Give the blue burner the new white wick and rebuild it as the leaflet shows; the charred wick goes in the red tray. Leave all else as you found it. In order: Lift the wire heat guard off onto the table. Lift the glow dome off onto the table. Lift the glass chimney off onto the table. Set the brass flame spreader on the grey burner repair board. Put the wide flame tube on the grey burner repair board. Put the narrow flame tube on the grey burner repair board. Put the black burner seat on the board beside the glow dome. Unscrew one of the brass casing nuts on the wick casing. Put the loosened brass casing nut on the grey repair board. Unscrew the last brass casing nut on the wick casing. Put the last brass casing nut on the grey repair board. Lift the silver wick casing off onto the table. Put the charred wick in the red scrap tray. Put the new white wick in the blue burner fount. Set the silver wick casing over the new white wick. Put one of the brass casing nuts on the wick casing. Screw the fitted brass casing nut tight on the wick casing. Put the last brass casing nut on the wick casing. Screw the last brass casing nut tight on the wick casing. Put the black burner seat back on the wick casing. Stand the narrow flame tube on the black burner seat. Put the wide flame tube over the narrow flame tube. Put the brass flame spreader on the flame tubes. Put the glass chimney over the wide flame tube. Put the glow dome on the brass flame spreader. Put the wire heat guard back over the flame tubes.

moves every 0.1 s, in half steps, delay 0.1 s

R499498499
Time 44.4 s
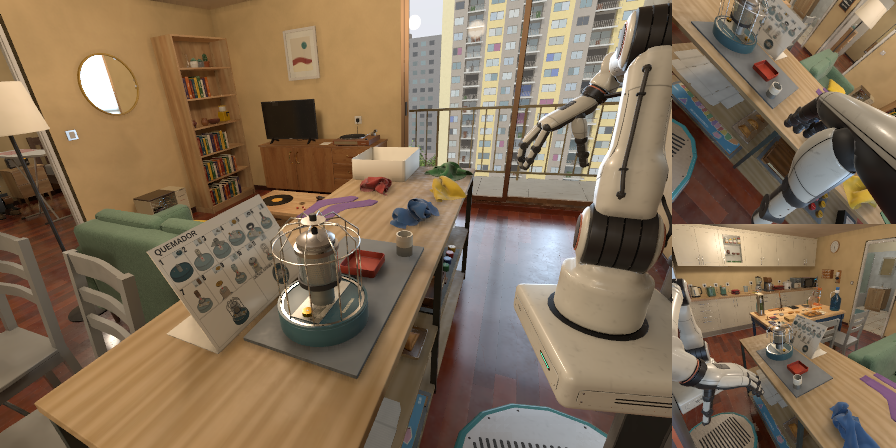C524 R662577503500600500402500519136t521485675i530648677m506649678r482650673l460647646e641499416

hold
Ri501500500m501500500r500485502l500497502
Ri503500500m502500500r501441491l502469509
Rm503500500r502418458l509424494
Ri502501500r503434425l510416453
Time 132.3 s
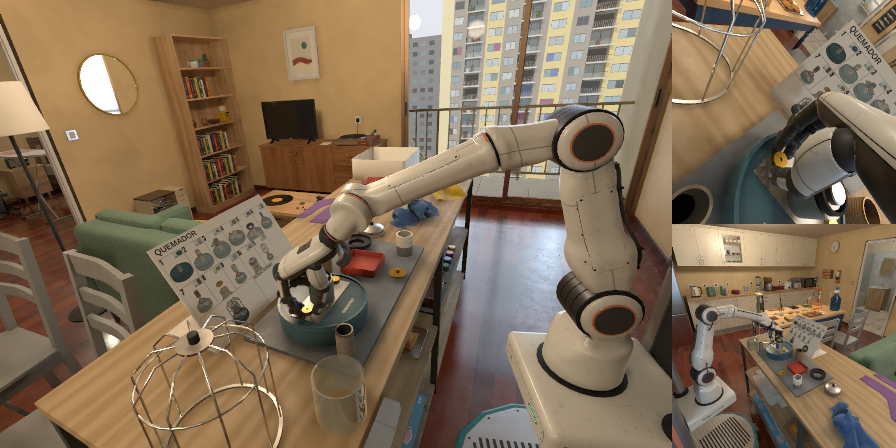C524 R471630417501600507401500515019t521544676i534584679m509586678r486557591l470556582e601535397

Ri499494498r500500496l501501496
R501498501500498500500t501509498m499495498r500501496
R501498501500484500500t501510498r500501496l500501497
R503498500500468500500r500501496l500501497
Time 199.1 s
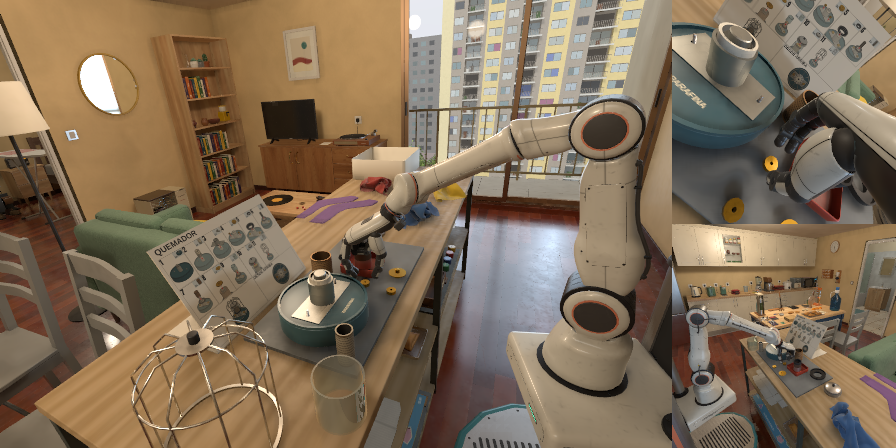C524 R510638466500600500405500530040t521536677i533597678m509597678r486557594l470556585e616533401

hold
R503506500t500506500i500495500m500495500
R501514499
R501524499t500505500i500495500m500495500
R503530497t500505500i500495500m500495500
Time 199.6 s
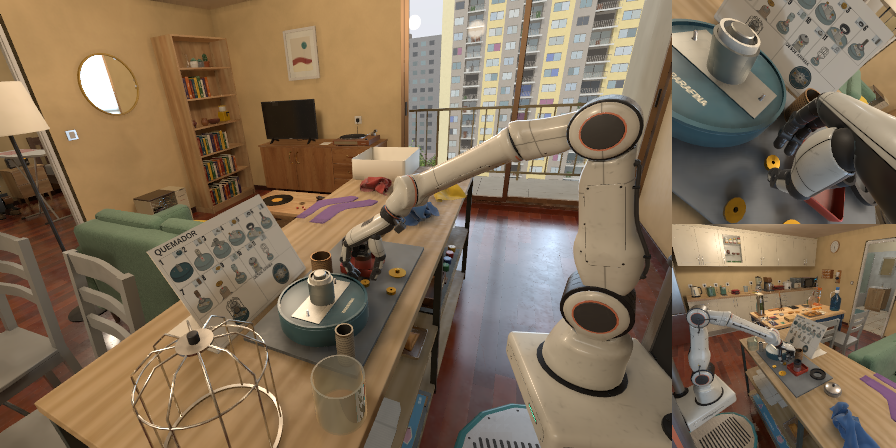C524 R510641466500600500405500530029t521541677i533592678m509592678r486557594l470556585e615533402

R503526497t500504500i500495500m500495500
R501516499t500505500i500495500m500495500
Rt500499500i500495500m500495500
R500502500t500499500i501500500m500495500
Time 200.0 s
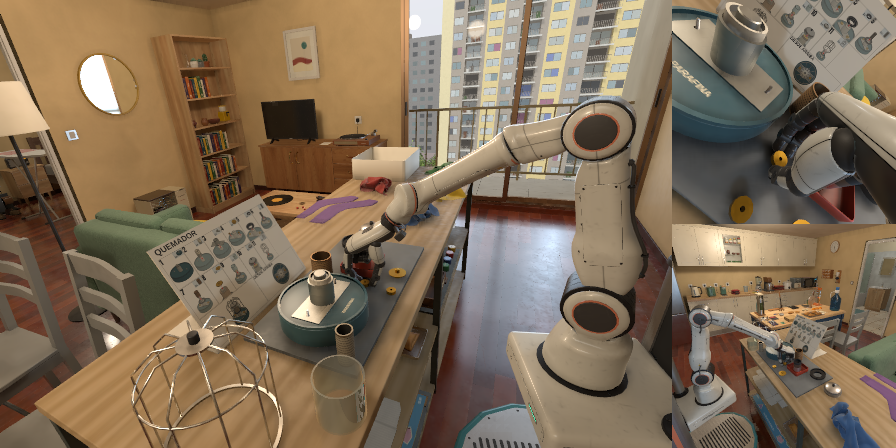C524 R510645466500600500405500530021t521544677i534587679m509586678r486557594l470556585e614533402

Rt500505499i500498499m500499499r500500499
Rt501511498i499497499m500499499r500500497l501500497
Rt501516496i499494498m500497498r500500496l501500496
Rm500495498r500500496
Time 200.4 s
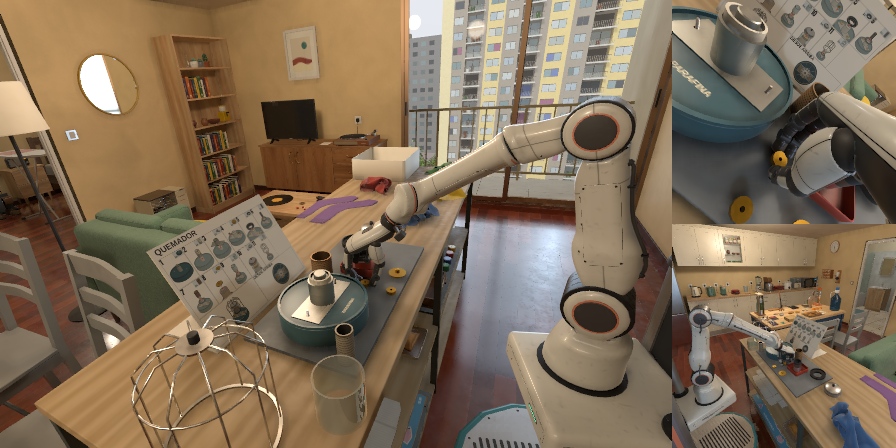C524 R510645466500600500405500530020t521545677i534586678m509586678r486557592l470556583e613533403

Ri499493498r500500496l501501496
Rr500500496
Rr500500496l501501497
Rr499501496l500501497
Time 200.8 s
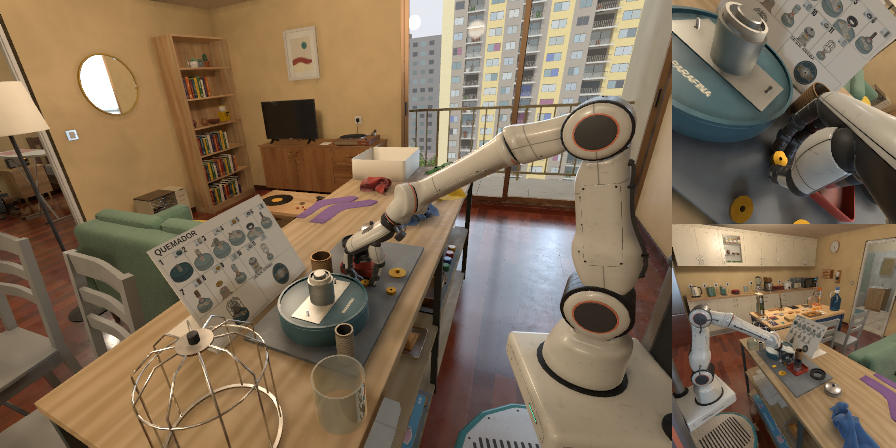C524 R510645466500600500405500530019t521546677i534586678m509585678r486557587l471557578e614533403

R500498500
R500482500r500501496l500501497
R499462499
R487432491500504500500m500495498r500501497l500501497
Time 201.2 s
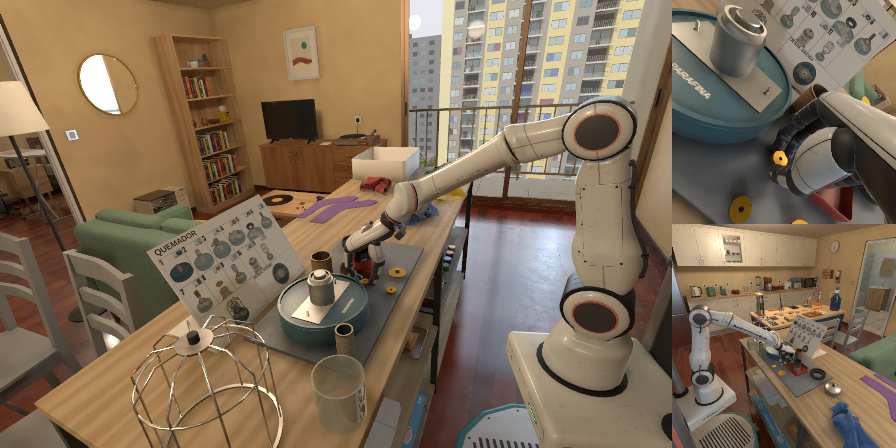C524 R510642466500600500405500530018t521546677i534586678m509585678r486558582l470558574e615533401

R472414480500510500500
R456412468500516500500r499502499
R443420459500520500500
R434430454500522500500
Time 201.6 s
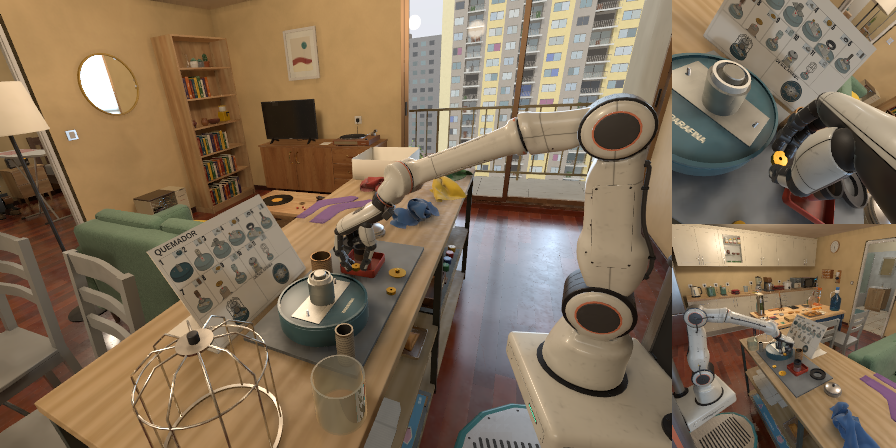C524 R501624459500600500409500541018t521546677i534586678m509585678r486559580l469559573e617532398

R434438454500522500500r500502499
R446464462500518500500
R462490471500512500500
R479514484500506500500
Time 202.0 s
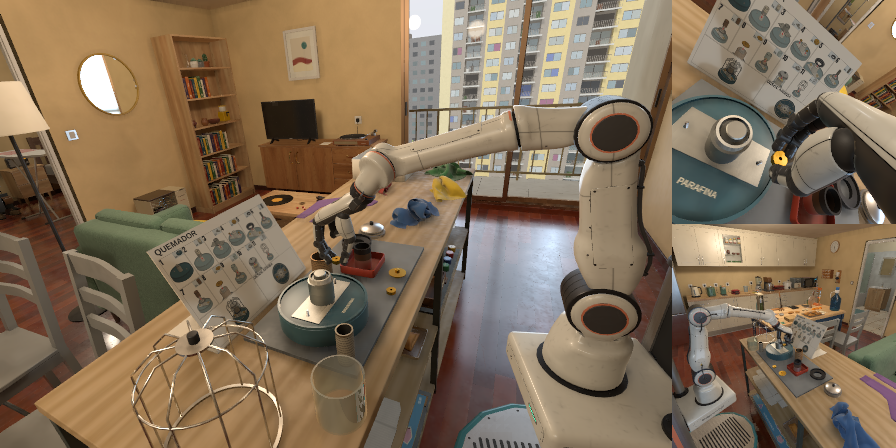C524 R489616451501600500415501553018t521546677i534586678m509585678r486561579l469559572e613533398

R494526495
R503520500500500503500
hold
hold
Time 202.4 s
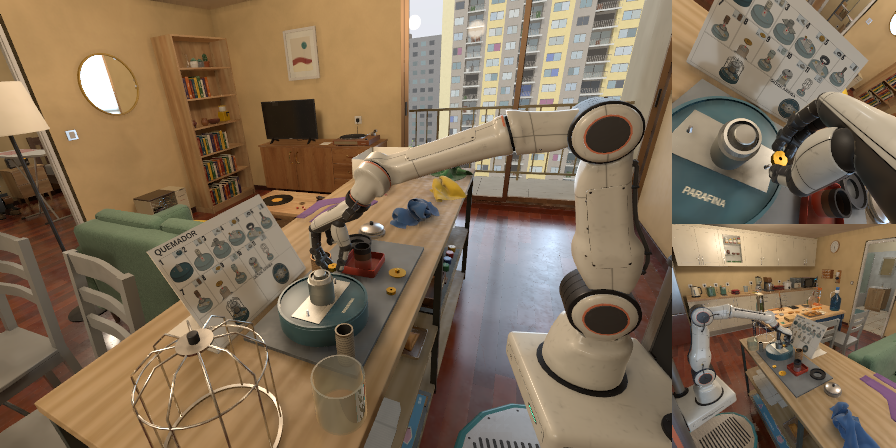C524 R488620450500600500416500553018t521546677i534586678m509585678r486561579l469559572e611533398

hold
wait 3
R504498501
hold
hold
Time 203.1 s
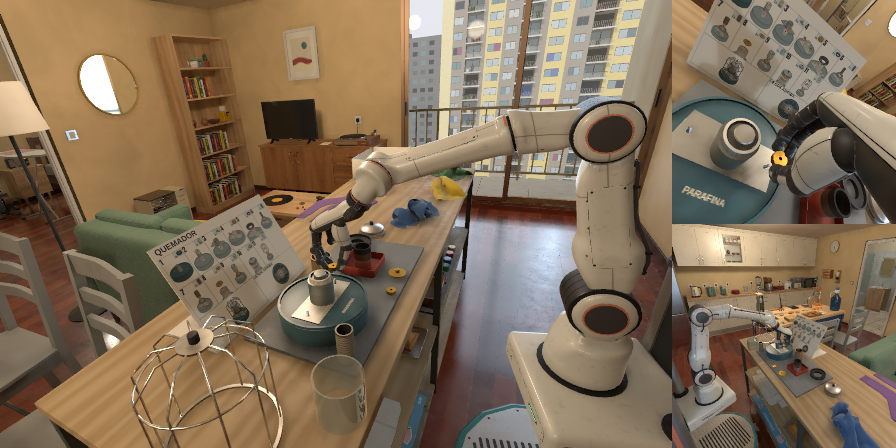C524 R488620451500600500415500553018t521546677i534586678m509585678r486561579l469559572e612533398

hold
R501516501499500501500
R504530501497500503500
R504530501
R503520500
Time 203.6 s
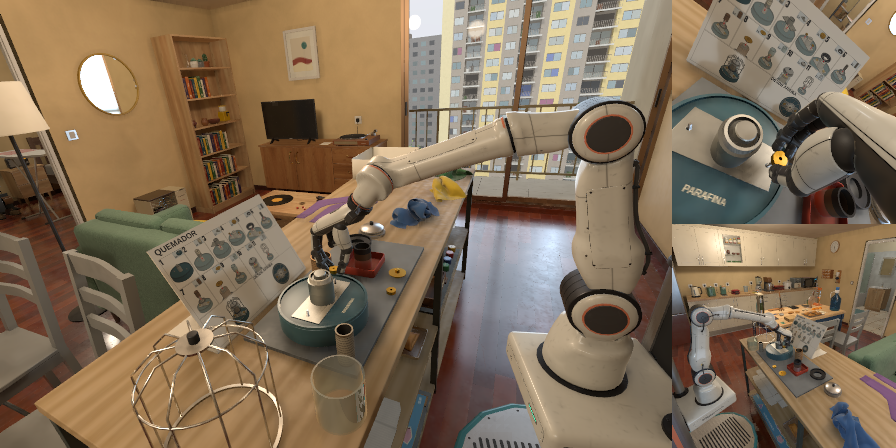C524 R488624451499600499415499553018t521546677i534586678m509585678r486561579l469559572e611533399

R503514500
R501510501
R501510501
R501512499
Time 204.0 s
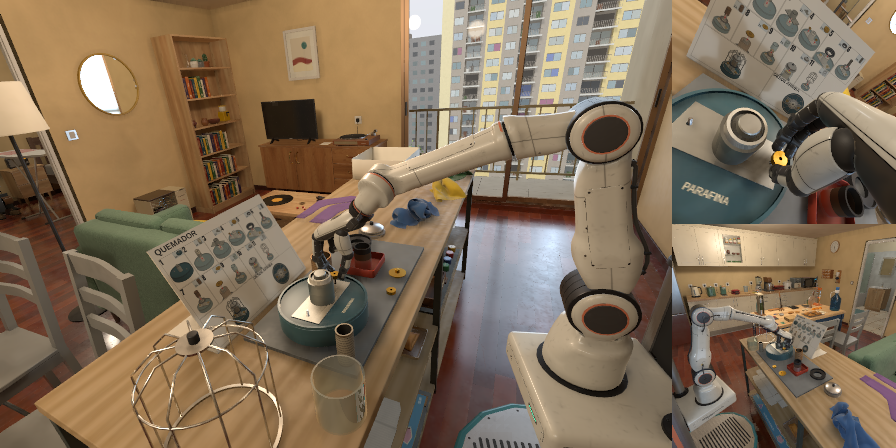C524 R488627451498600499416499553018t521546677i534586678m509585678r486561579l469559572e611533399

R501512499
R503508500
R503504500
hold
